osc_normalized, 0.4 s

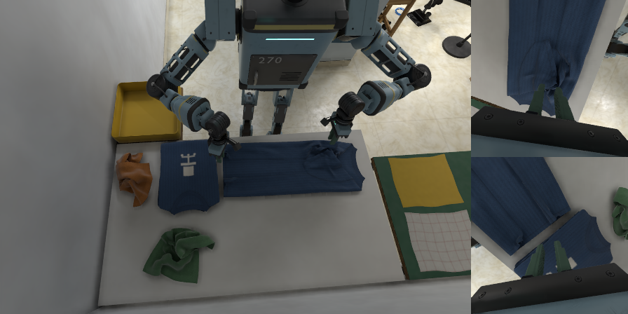R 433 -258 177, 26 0 -96, 91 -35 25, 20. L 353 242 175, 26 -1 -97, -97 0 -26, 20. Base. Camera 784 -208 1114, -35 1 -94, 2 100 1

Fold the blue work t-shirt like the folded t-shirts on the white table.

[0.000, 0.000, 0.000, 0.000, 0.000, 0.000, 0.63, 0.000, 0.000, 0.000, 0.000, 0.000, 0.000, 0.63, 0.144, -0.314, -0.282]
